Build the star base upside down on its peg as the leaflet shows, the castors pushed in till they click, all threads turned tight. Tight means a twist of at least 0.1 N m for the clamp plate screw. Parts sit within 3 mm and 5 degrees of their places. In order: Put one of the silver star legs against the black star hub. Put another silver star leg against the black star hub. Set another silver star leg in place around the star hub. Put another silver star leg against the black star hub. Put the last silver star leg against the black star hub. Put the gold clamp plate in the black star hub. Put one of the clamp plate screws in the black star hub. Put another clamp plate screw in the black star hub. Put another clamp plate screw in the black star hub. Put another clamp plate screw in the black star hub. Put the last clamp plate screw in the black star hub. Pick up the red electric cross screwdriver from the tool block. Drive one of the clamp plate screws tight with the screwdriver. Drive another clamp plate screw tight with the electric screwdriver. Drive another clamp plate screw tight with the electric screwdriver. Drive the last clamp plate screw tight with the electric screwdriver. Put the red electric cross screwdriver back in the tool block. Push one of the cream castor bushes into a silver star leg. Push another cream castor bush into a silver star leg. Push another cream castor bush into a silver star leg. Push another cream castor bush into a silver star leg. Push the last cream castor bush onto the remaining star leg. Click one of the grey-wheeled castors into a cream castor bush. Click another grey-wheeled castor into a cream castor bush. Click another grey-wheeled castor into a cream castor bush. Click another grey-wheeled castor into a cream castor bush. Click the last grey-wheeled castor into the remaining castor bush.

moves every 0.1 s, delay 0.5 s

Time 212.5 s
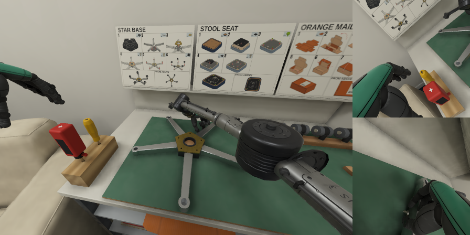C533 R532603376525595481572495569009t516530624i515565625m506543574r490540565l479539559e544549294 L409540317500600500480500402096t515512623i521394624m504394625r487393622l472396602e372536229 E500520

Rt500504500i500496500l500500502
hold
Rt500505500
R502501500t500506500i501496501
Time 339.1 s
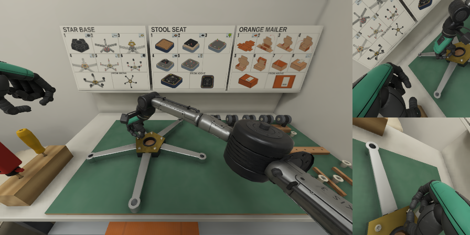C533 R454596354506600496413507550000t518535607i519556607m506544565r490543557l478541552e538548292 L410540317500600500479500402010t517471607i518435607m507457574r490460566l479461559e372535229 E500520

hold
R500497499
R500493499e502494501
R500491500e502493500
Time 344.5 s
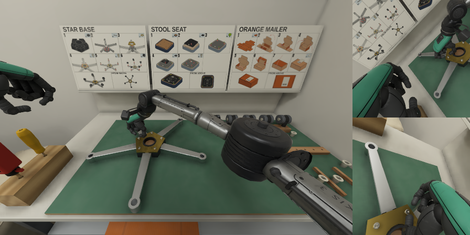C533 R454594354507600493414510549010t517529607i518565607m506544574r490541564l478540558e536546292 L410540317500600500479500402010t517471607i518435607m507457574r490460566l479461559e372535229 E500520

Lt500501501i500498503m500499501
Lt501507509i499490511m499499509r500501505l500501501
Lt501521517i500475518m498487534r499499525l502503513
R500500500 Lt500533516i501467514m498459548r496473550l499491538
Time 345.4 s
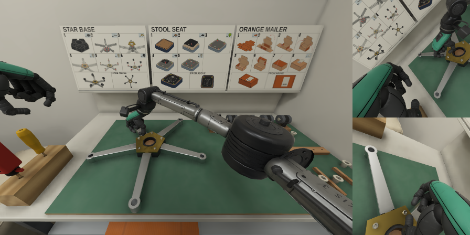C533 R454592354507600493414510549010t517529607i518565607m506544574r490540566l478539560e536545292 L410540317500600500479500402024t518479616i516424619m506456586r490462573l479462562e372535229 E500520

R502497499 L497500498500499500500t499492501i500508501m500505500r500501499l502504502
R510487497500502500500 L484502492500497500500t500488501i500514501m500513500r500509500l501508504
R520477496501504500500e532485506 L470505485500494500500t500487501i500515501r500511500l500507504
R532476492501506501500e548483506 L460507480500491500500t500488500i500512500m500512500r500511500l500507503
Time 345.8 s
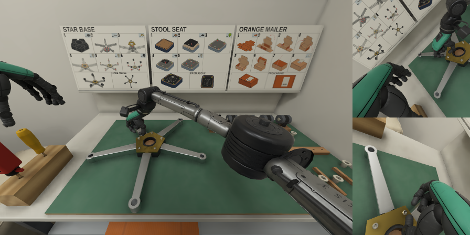C533 R454592354507600493414510549010t517529607i518565607m506544574r490540566l478539560e536545292 L410540317500600500479500402096t516510624i521397625m504401625r487403624l471407608e372535229 E500520

R542479488500507501500e556487503 L455508478500490500500t500494500i500506500m500505500r500511500
R548481487500508500500 L456509479500491500500t500494500i500504500m500505500r500504500l500505501
R549483487500509500500 L461511482500492501500t500496500i500502500m500501500r500505500
R548483487500509500500 L470516486499494501500t500492500i500504500m500502500
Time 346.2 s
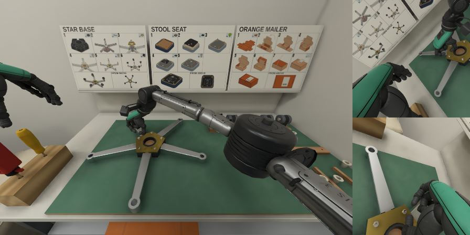C533 R456590354507600493414510550010t517529607i518565607m506544574r490540566l478539560e539544293 L407540316500600500481500402088t515505624i521402625m504402625r488399622l472403606e372536227 E500520

R548483487500508500500 L481518490499496500500t500499500i500501500m500501500
R548482488500508500500e544490484 L491511495m500502500
R548482488500508500500e542490481 L498503499500499501500
R548483487500508500500e540493479 Li500499500
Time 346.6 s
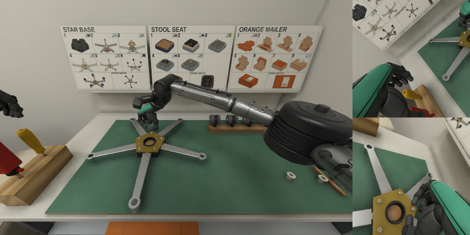C533 R472581350506600495420508559010t517529607i518565607m506544574r490540566l478539560e562538295 L389544308501600500495500400067t515495624i521414625m504412625r488411622l472410609e371544216 E500520

R548483487500509500500e538495477 L501500500
R548483488500509500500e535496475
R548482488500508500500e533496473
R548483487500508500500e531496471
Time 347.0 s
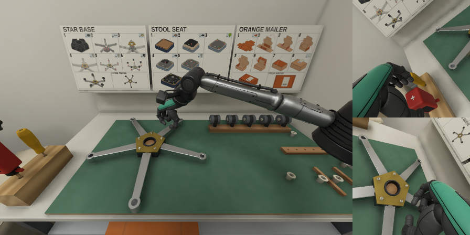C533 R493573344504600495428506569010t517529607i518565607m506544574r490540566l478539560e583535289 L379550303501600500501500400061t515491624i521416625m504414625r488414622l472412609e372548209 E500520

R548483487500509500500
R548482488500509500500
R548483488500508500500
R548482488501508500500
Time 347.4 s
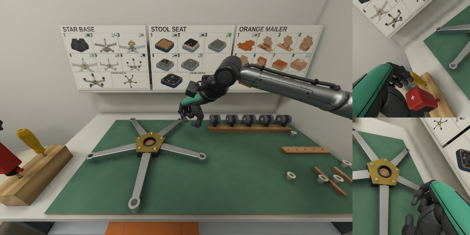C533 R514566339503600496437505578010t517529607i518565607m506544574r490540566l478539560e600533279 L379550303500600500502500400062t515492624i521415625m504414625r488414622l472412609e372548209 E500520

R548482487500508500500
R548483487500508500500
R548483487500508500500
R548483488500509500500
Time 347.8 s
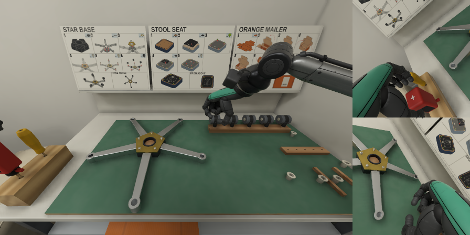C533 R534559334501600497448503585010t517529607i518565607m506544574r490540566l478539560e613532266 L379550303500600500502500400062t515492624i521415625m504414625r488414622l472412609e372548209 E500520

R547482488501509500500
R547482487501508500500
R546484487500508500500
R540486489500507500500
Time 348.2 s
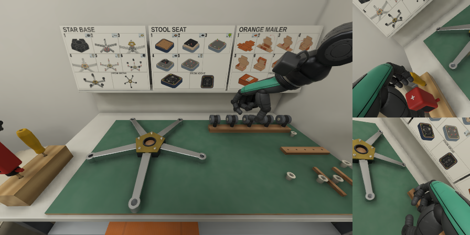C533 R555552328500600498458502591010t517529607i518565607m506544574r490540566l478539560e622533251 L379550303500600500502500400062t515492624i521415625m504414625r488414622l472412609e372548209 E500520

R530489492500506500500
R516494496
hold
R500500500500500499500
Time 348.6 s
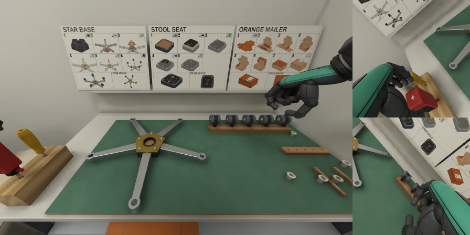C533 R575544323499600500470500595010t517529607i518565607m506544574r490540566l478539560e626535238 L379550303500600500502500400062t515492624i521415625m504414625r488414622l472412609e372548209 E500520

hold
L500502500
L499509500
L497517500
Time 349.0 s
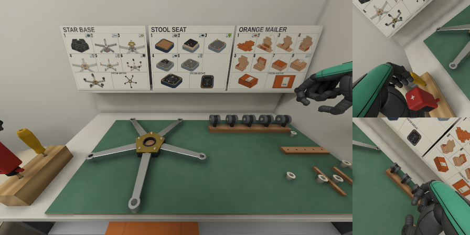C533 R588540320499600500478499598010t517529607i518565607m506544574r490540566l478539560e627536232 L379550303500600500502500400062t515492624i521415625m504414625r488414622l472412609e372548209 E500520

L497521500e503510492
L498524500
L500525500
L500526499
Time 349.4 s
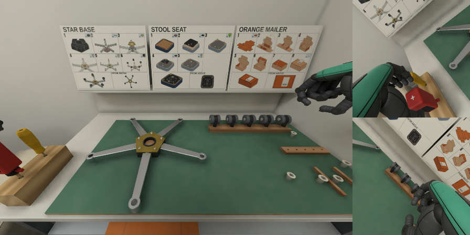C533 R588540320500600500478500598010t517529607i518565607m506544574r490540566l478539560e627536232 L379551303500600500502500400062t515492624i521415625m504414625r488414622l472412609e372548209 E500520

L500522500
L500519500
L500514499
L500510499
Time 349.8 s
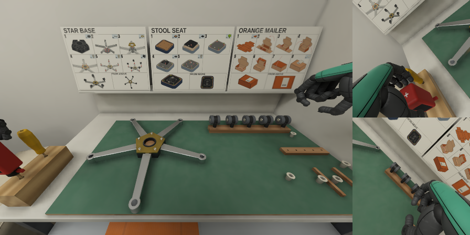C533 R588540320500600500478500598010t517529607i518565607m506544574r490540566l478539560e627536232 L379560304500600500502500400062t515492624i521415625m504414625r488414622l472412609e373551206 E500520

L500505500
hold
hold
Lt500499500i500501500l500501500
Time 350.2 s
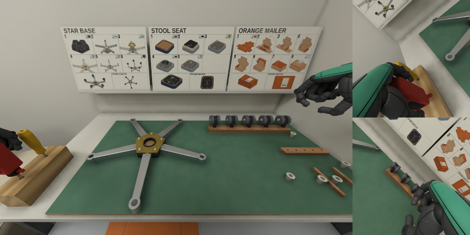C533 R588541320500600500478500598010t517529607i518565607m506544574r490540566l478539560e627536232 L379570304500600499502499400062t515492624i521415625m504414625r488414622l472412609e375553202 E500520

Lt500495500i500505500m500505500r500505500l500506500
hold
Lt500495500i500505500m500505500r500505500l500506500
Lt500496500i500505500m500505500r500505500l500506500
Lt500496500i500505500m500505500r500505500l500506500
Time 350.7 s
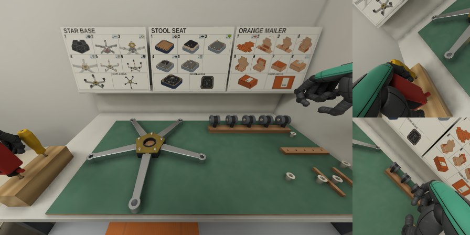C533 R588541320500600500478500598010t517529607i518565607m506544574r490540566l478539560e627536232 L379573304500600500502500400062t515492624i521415625m504414625r488414622l472412609e375553201 E500520

Lt500496500i500505500m500505500r500505500l500506500
Lt500496500i500505500m500505500r500505500l500506500
Lt500496500i500505500m500505500r500506500l500506500
Lt499500500i500501500m500499500r500505500l500502500
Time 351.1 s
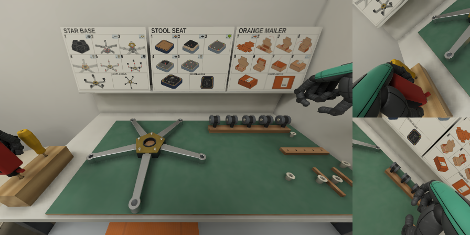C533 R588541320500600500478500598010t517529607i518565607m506544574r490540566l478539560e627536232 L379573304500600500502500400052t515487624i521420625m504420625r488419622l472419609e375553201 E500520

Lt501482496i500509498m500504498r500503499
Lt503466489i500518495m500509497r500505499
Lt504458483i499524493m500512496r500507498
L501496500t504460484i499524493
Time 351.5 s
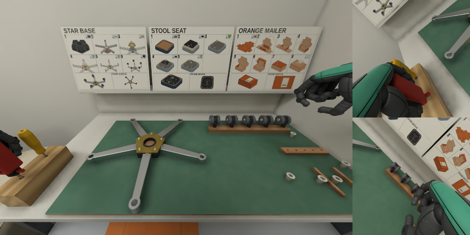C533 R588541320500600500478500598010t517529607i518565607m506544574r490540566l478539560e627536232 L379573304500600500502500400043t515483624i521425625m504425625r488425622l472427609e375553201 E500520

L501491500t504459483i499527492m501514497r501508498l500503500
L500483500
L500476500
L501470499e496496512
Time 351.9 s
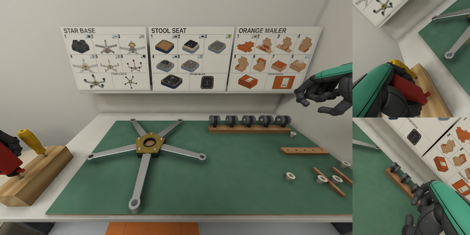C533 R588541320500600500478500598010t517529607i518565607m506544574r490540566l478539560e627536232 L379573304500600500501500400037t516478624i521427625m504426625r487427622l472428609e375553200 E500520

L501469499e496496513
L501471500e496494514
R500498500 L500472500e497494512
L500480499e497494509
